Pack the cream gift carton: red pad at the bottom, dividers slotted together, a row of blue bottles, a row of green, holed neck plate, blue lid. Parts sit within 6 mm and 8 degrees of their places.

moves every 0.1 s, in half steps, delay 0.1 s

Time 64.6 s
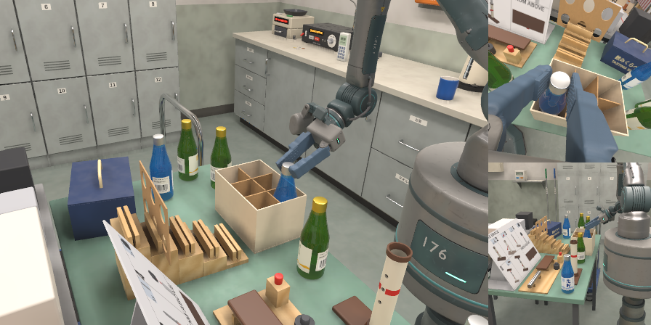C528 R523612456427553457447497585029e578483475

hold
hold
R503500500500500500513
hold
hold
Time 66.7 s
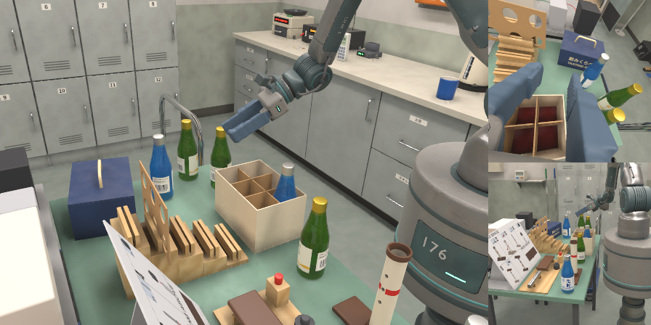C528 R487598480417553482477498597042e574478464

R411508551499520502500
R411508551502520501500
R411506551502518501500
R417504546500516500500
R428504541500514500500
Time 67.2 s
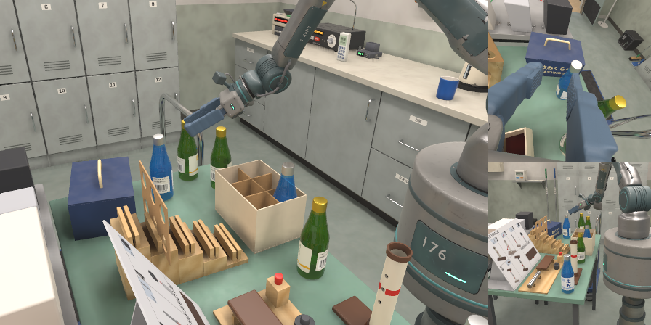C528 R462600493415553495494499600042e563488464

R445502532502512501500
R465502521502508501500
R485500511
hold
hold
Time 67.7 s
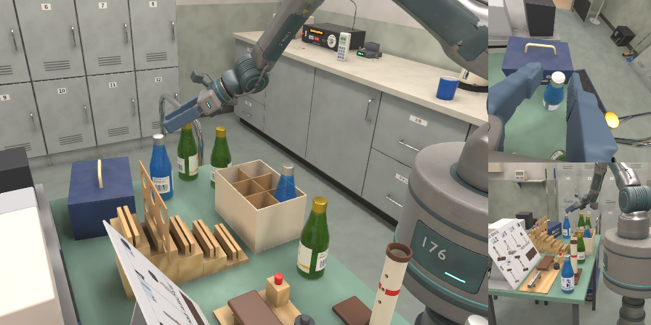C528 R450601500415553501501499600042e557495464

hold
R494514501
R484532501
R474546498
R471544496
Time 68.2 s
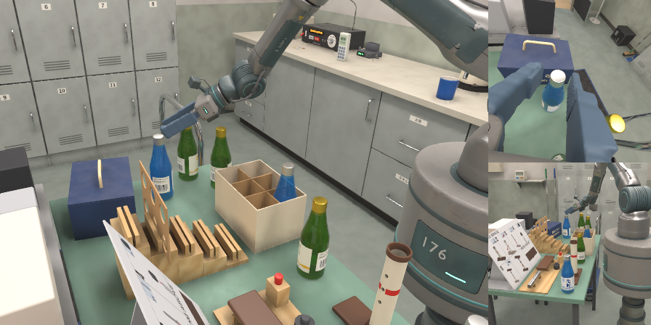C528 R448606500415553501501499600042e555498465

R474534496
R481520496
R490508497
R498498499500502500500
hold
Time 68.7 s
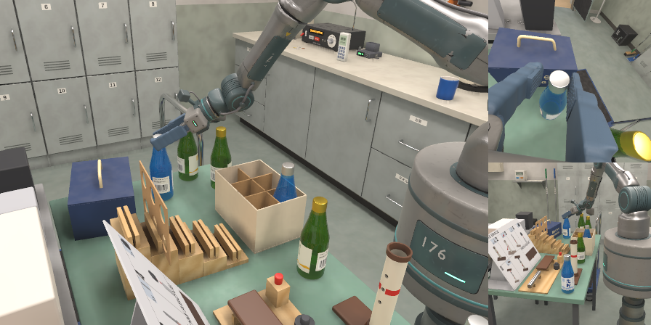C528 R441613499415553501501499600042e550507465

R504496498
R502498497499500502460
R501498498499500502460
R503496500500500500460
R503496500500500500466
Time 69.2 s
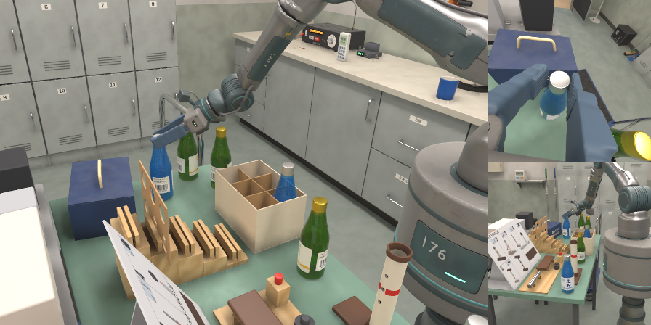C528 R441613499415552502502500600029e549507465

hold
hold
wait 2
R506474499500498500500
R510448497
R525418493499494502500
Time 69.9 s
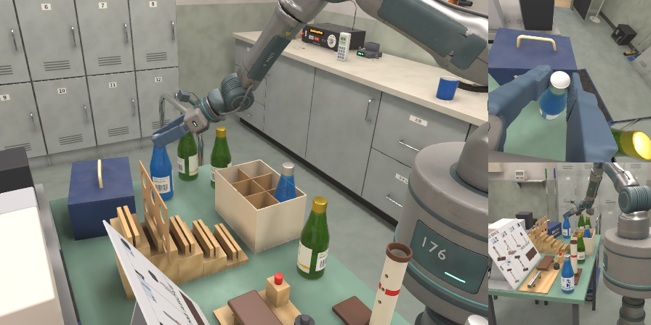C528 R442613499415553502501499600028e550506465

R547404487497492500500
R565402486497490500500
R575410483497490500500
R583420479497490500500
R588426475497488500500
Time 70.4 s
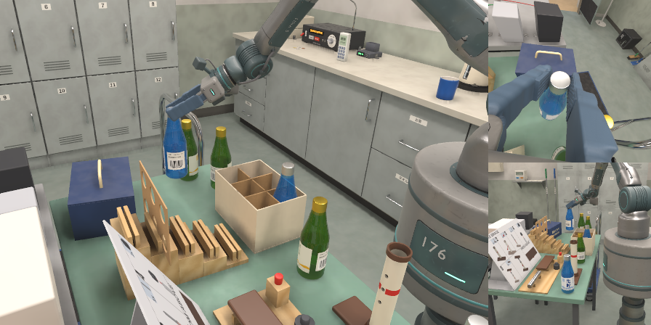C528 R454591495416554495494501600028e563486462

R596436471497486500500
R600450469497486500500
R605466465497486500500
R607478462497484500500
R610492461497484500500
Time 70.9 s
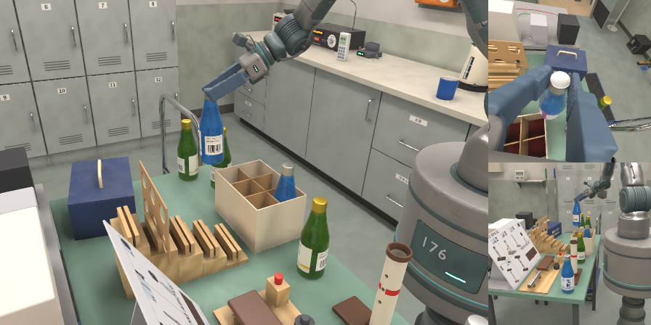C528 R479577488417554484483503599028e581470457

R608502460497486500500
R602506463496488499500
R592508466496490499500
R573508474498492499500
R550504482
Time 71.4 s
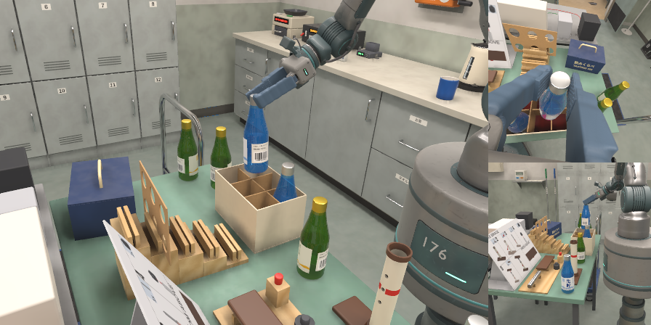C528 R506578478420554473472506596028e593464456

R527498490
hold
R503496500
hold
R503496500497500500500
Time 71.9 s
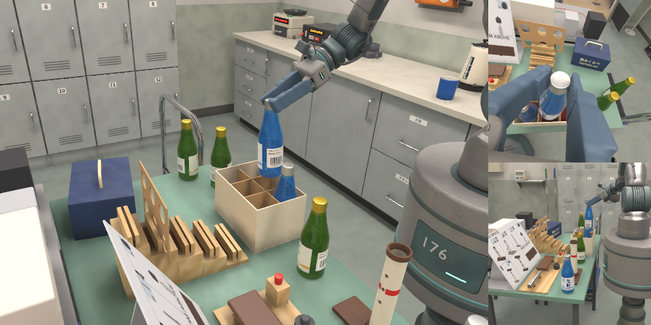C528 R513579476421555472470506595028e596463456

R504498498494500501500
R505500496
R504506498497500500500
R504512498
R503514500
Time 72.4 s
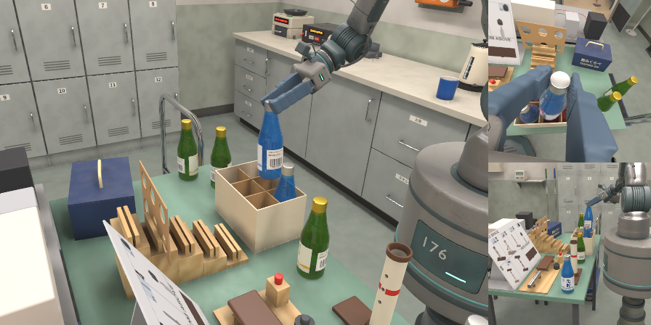C528 R513580475421554471470508595028e595464457

R503510500
R506506499
R507504500
R505504504498500499500
R501504506
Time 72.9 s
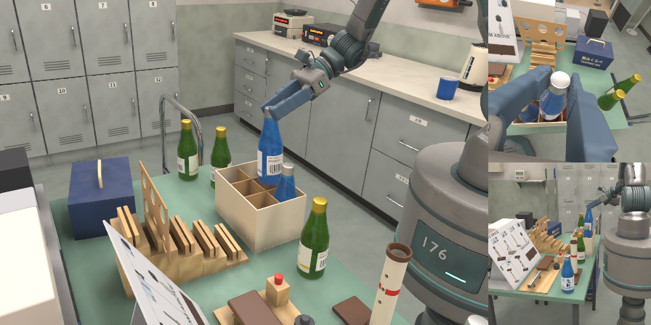C528 R513584476421554471470508595028e593466460

R502506504
R503508500
R508514489505500504500
R513520482508500506500
R517532477510500507500
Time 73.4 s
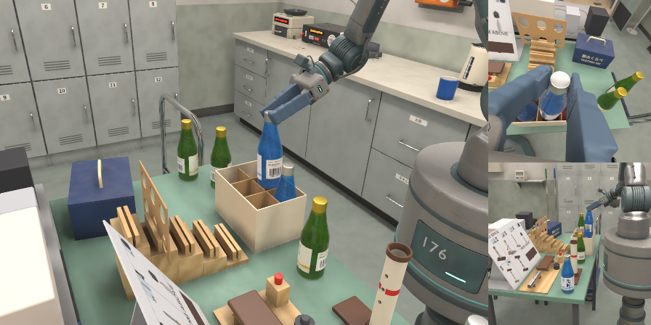C528 R513588476420553471470506595028e591468462

R514542481508498506500
R509556487505498504500
R506566495
R504564498
R504554498
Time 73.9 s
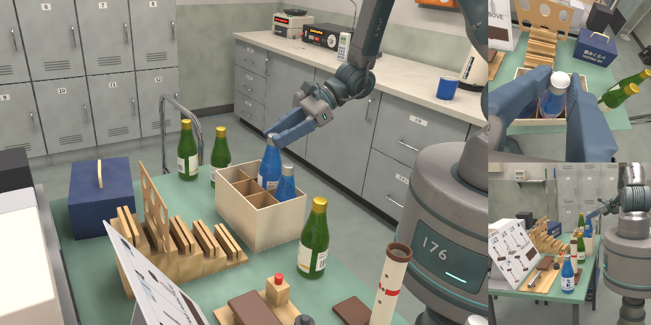C528 R515602472418551475469498595028e584477470

R504538498
R504522498
R504508501
hold
hold
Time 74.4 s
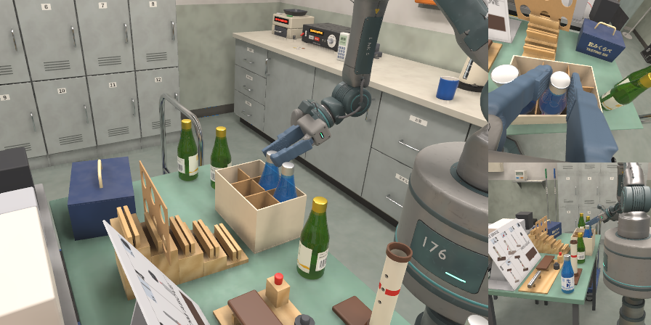C528 R515612472418552474469498595028e578485477

R503498500
R503500500501502498514
hold
hold
hold
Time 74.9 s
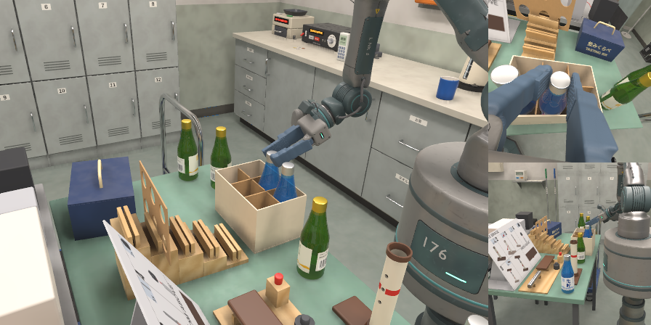C528 R515612472418552475470498595033e578485476

hold
hold
hold
hold
R508480503502500501500
R516462509503498500500
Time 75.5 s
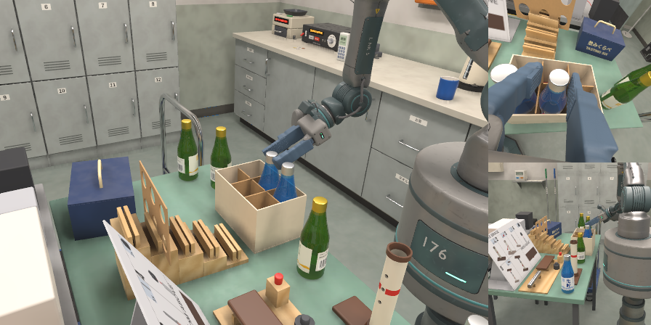C528 R515612472418552475470498595043e578485476

R527444500503490500500
R535440483501482498500
R538452458501474498500
R536470434501466498500
R531482421501462498500
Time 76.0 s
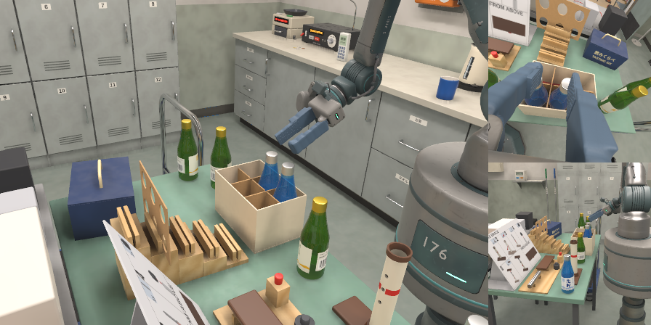C528 R523599467423554465456496590043e588474470

R530488415501460498500
R529492412501460498500
R531492414500460500500
R531494416500460500500
R531494416501462498500
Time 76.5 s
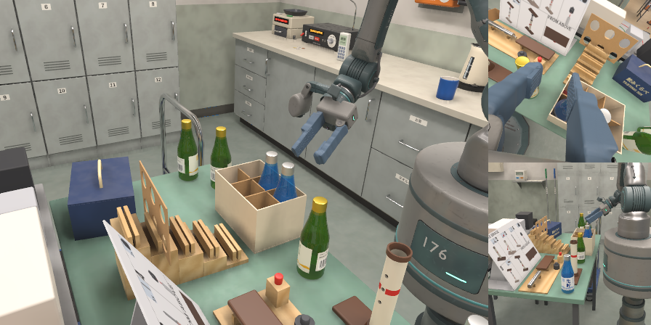C528 R531597445442555441427496568043e587470464

R532494419501462498500
R532494422500462500500
R531494426500462500500
R531494426501462498500
R530494428501460498500
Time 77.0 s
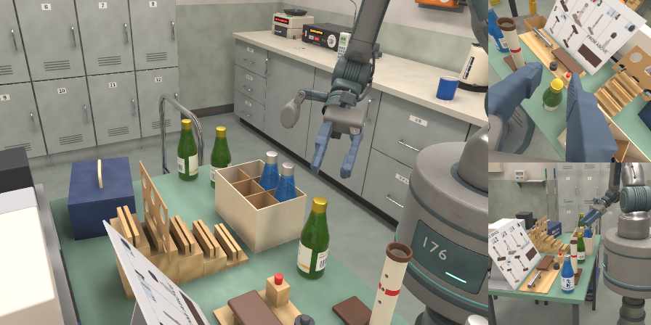C528 R539596423466557425408496538043e582469456

R532496429500460500500
R531496434500462500500
R533496435500464500500
R533496435500462500500
R532496436500462500500
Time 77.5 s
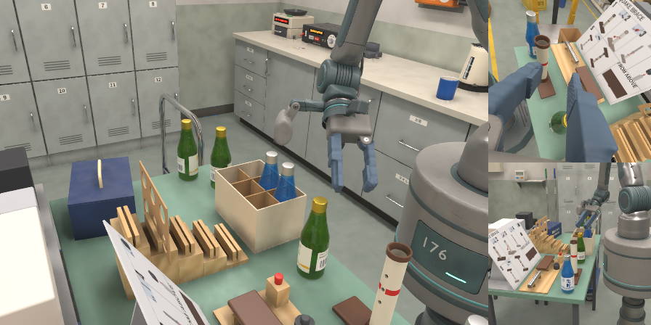C528 R546596405495558419400497503043e576468445

R529496437500462500500
R530498438502462501500
R530498438502462501500
R529498440500464500500
R529500440500464500500
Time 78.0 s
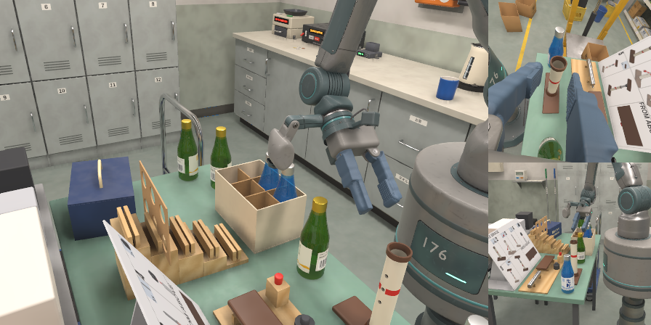C528 R554596387524559423406497467043e571468431

R529500440500462500500
R529500440502462501500
R529502440502462501500
R529502440500464500500
R530502438500464500500
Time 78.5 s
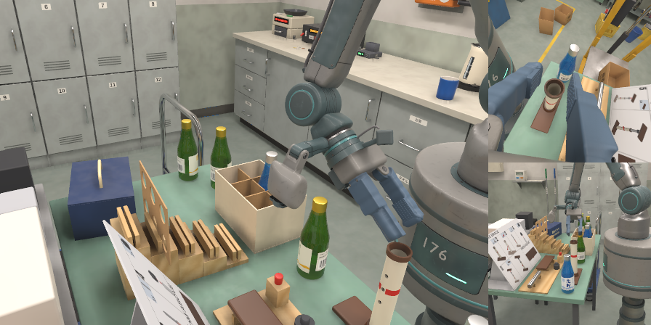C528 R561597371550560438423497436043e566470415

R529504437502464501500
R527504436502462501500
R528506434500462500500
R528508434500464500500
R526510437500466500500
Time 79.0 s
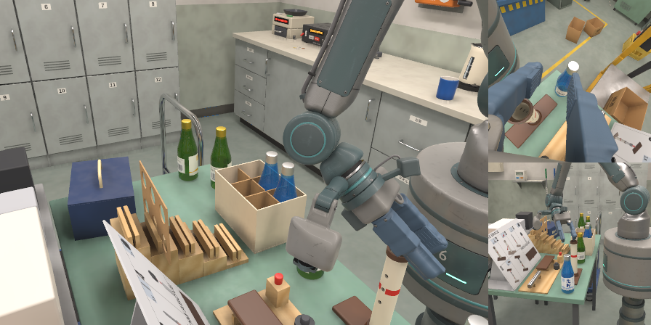C528 R568598353568561460450499413043e565474396

R521510444500470500500
R517508456499478502500
R511504471499486502500
R507502488
R502500497500498500500
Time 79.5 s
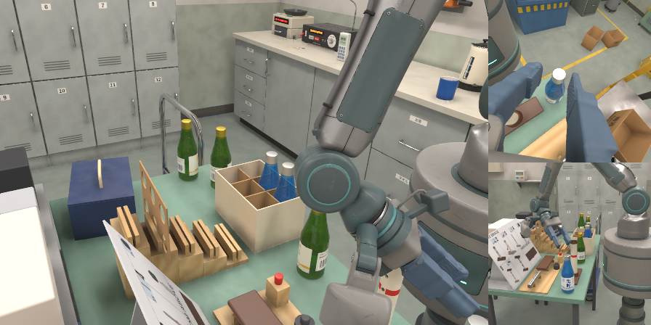C528 R573601340575562477471499404043e566479381

hold
hold
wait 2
R500498503
hold
hold
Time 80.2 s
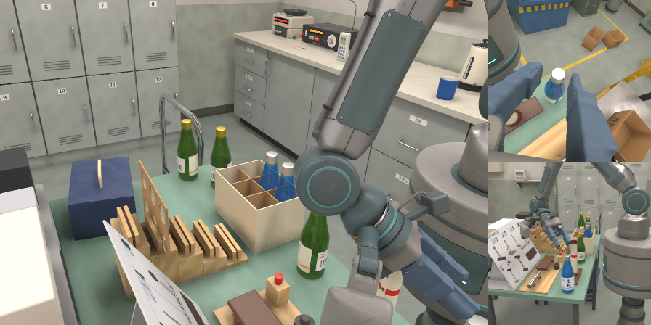C528 R573601340575562477471499404043e565479380

hold
R513516499
R525534496
R533548492500502500500
R536550492
R534540498
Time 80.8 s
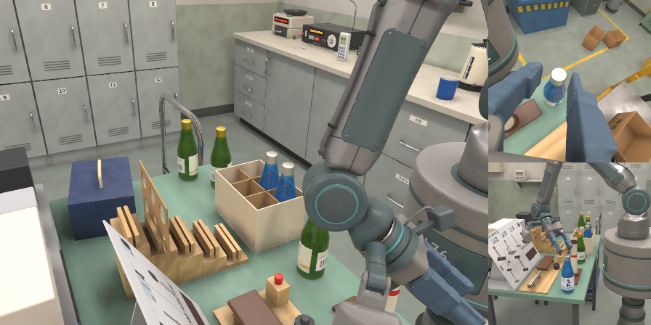C528 R577608339575561476471499404043e563483377

R529524501
R517510500
R507502500
hold
hold
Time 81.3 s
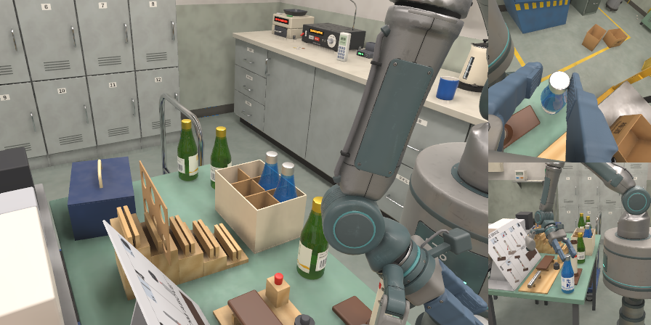C528 R583614339575562476471499404043e562486373

R500498503502500501460
R502498501500500500460
R502498501499500502460
hold
hold
hold
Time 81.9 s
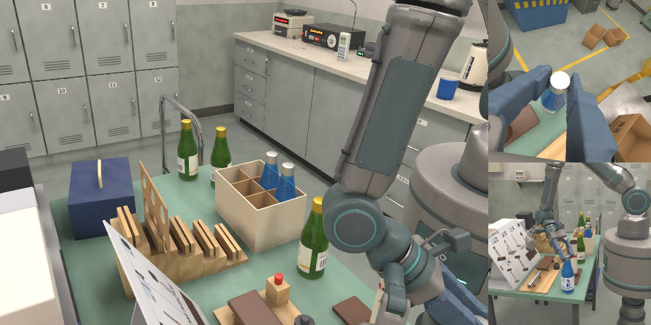C528 R583614339574562476471498404029e563485374

R498478503501504498500
R491456506503510500500
R472442514500520500500
R450438525500530500500
R432444535500536500500
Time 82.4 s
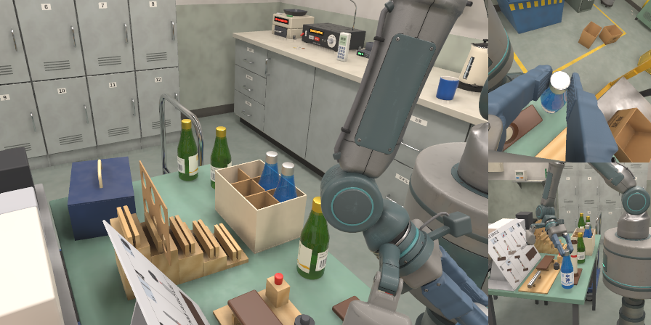C528 R580607340572562470463499407028e565480379

R427452539500536500500
R427460543500536500500
R423462545500536500500
R423462548500538500500
R425466552500538500500
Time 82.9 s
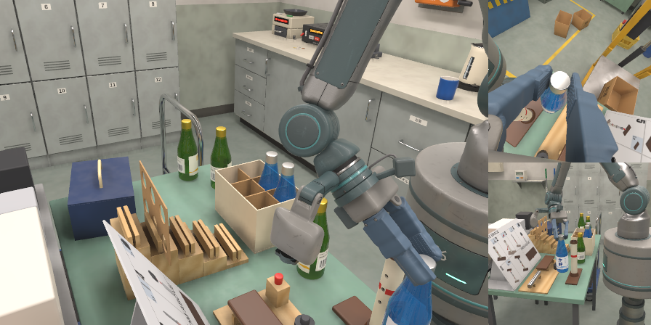C528 R559595351558562447434498425028e566472398

R427468556500538500500
R428468559500536500500
R430470563500536500500
R432470567500538500500
R438472571500538500500
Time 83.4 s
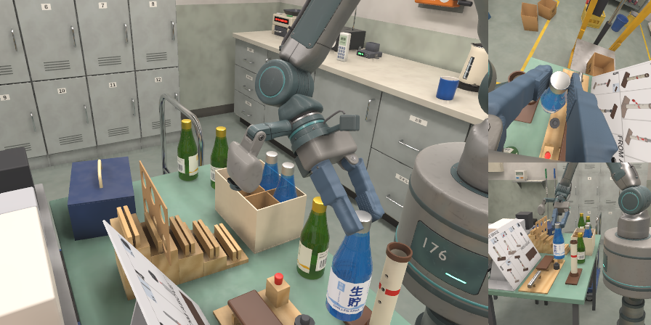C528 R539587366536562430412498453028e569468414

R443474575502538501500
R449476577502538501500
R454478580500538500500
R459478584500538500500
R462480589500536500500
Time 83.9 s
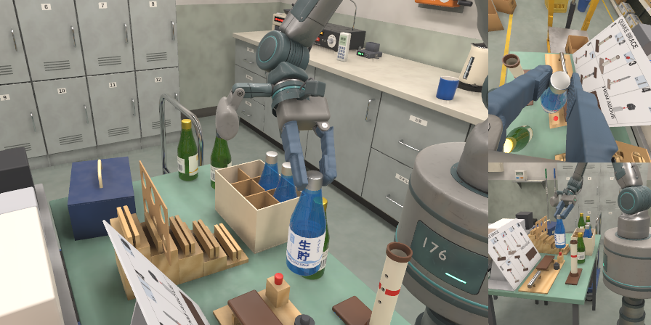C528 R523581387508562422401497487028e574465427

R467482590500536500500
R468484591500538500500
R472484593503538500500
R473484594503538500500
R474484597500538500500
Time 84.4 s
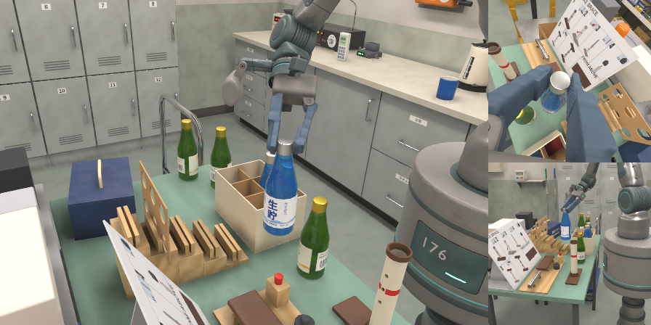C528 R513578412481562424403497522028e581463438

R474486600500538500500
R472486603500538500500
R472486603500538500500
R472486606502538501500
R471488608502538501500
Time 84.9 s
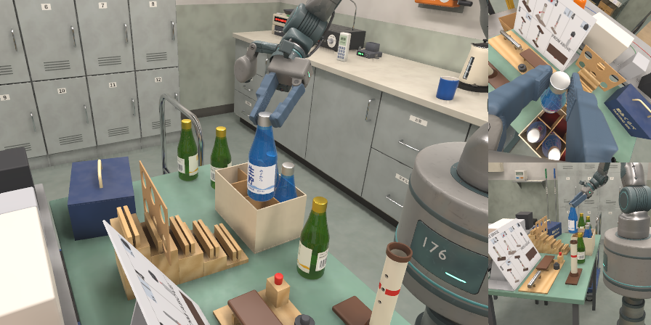C528 R505574440455562435416497555028e586463446

R471490608500536500500
R474492610500536500500
R484498610500538500500
R498504605502538501500
R520514589502536501500
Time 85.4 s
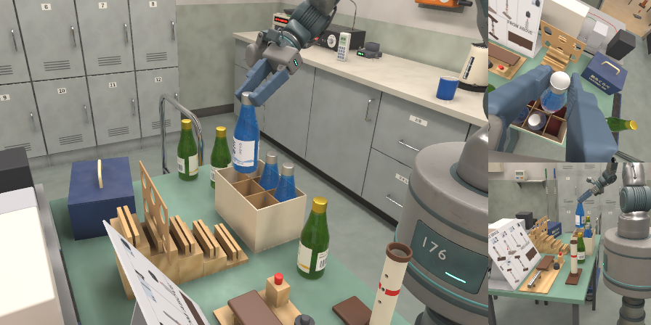C528 R498573470436562455440497580028e588465454

R539522568501532498500
R547520541498522499500
R537514520500514500500
R521508508
hold
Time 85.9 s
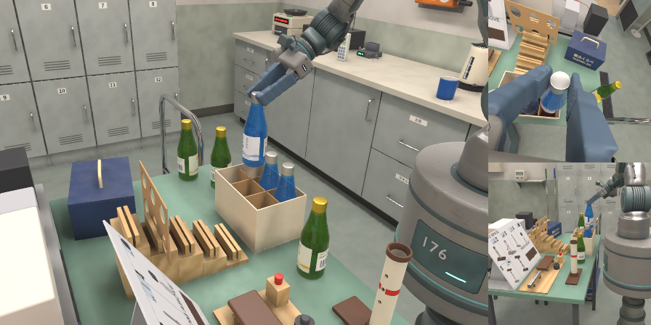C528 R506579486426562473462495592028e592465458

R504496498
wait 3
R504494498
hold
R504494498
hold
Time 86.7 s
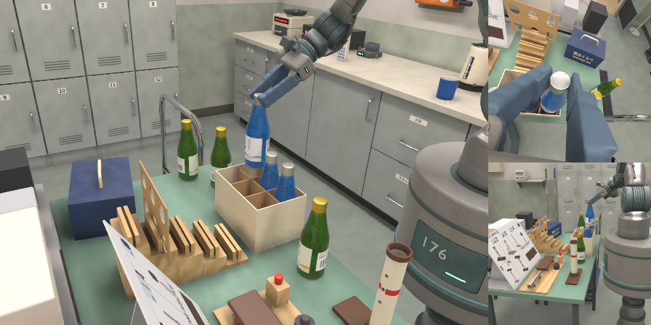C528 R506579486426562473462495593028e593465458

hold
R504496498497500500500
R504498498496500499500
R504504498497500500500
R503508500
R504510498
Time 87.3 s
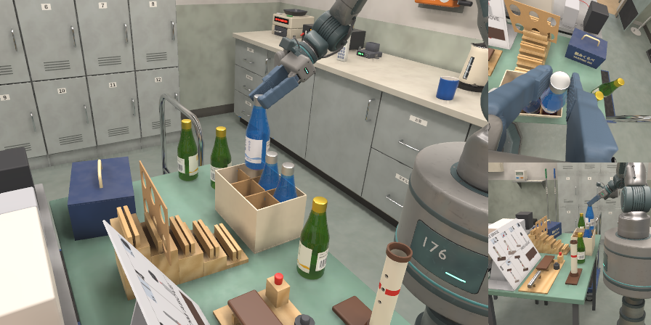C528 R506581486426561472462497593028e592466459

R504508501
R503504502
R502502507
R502504504
R504510501
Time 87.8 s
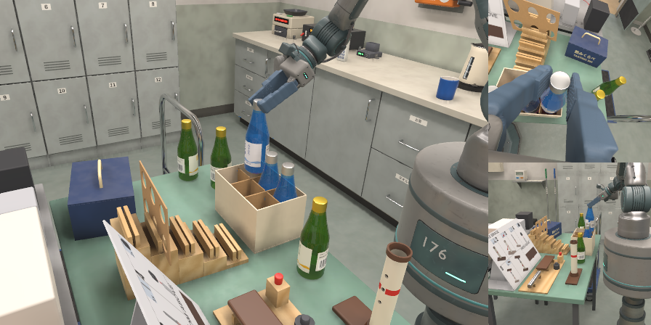C528 R506584487426561472462497593028e591467461

R504518498
R504528498
R506538499
R506546499
R506558499
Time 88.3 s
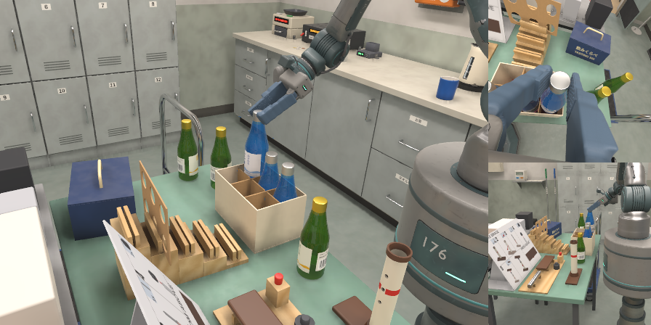C528 R506592487426561472462497593028e587471465

R504568498
R504564498
R504554498
R506536499
R504522498
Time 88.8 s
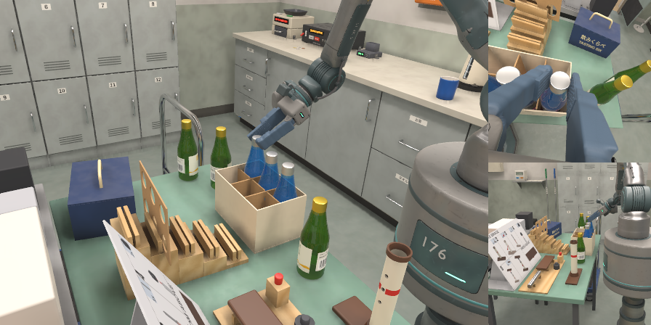C528 R506610487426561472462497593028e580482474

R504508498
hold
hold
R503498500500500500514
hold
hold
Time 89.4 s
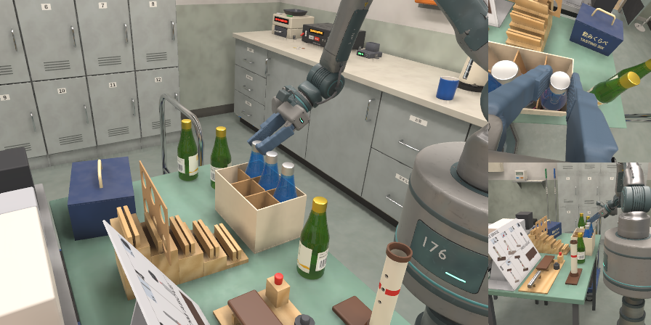C528 R507612487426562472462497593029e578485476

hold
hold
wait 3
R507482508
R513464512
R524446505499494502500
